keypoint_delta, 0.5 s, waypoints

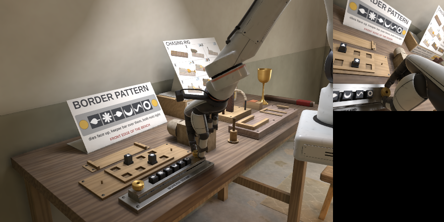R 82 356 772, -1 100 0, -26 0 97, 11, tips 17 42 176, 23 85 178, 9 64 89, -15 60 80, -31 60 72. Base. Camera 413, -1 29 96, 100 3 0

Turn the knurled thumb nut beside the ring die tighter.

R501500500495500510508500490t510537487i506464483m500500500r500501499l501500500 B500500500
